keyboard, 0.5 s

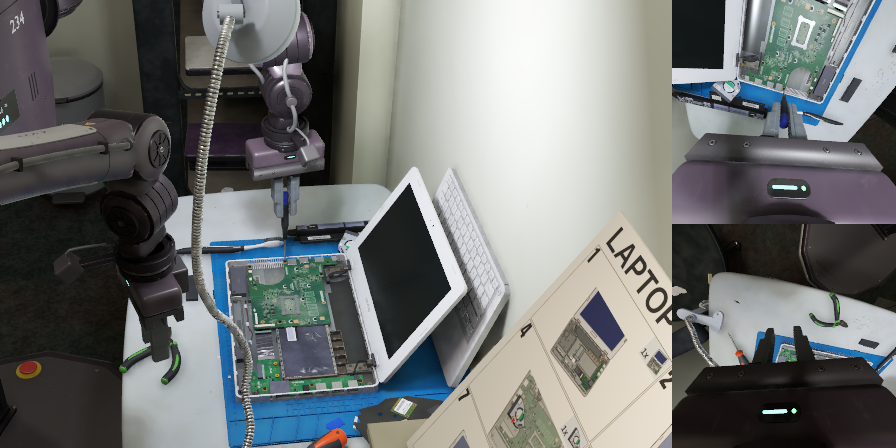R -195 767 788, 0 100 0, -47 0 88, 26. L -50 792 1123, 1 100 -1, -94 0 -35, 11. Base. Camera 916, 2 59 81, 100 -4 0

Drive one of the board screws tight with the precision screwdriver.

L> f6 w1 q39 x11
